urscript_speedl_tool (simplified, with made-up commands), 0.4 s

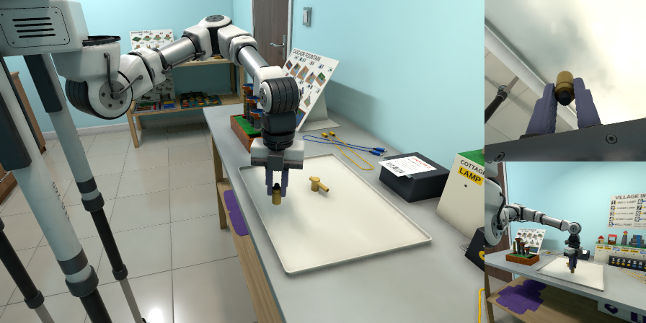R 66 382 551, 0 100 0, 97 0 -22, 20. Base. Camera 1262, -2 48 88, 100 4 0

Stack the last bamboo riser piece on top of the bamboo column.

speedl(in_tool([0.229, -0.077, -0.133, 0.01, 0.01, -0.16]), a=5)
rq_move(254)
set_base([0.000, 0.000, 0.000])
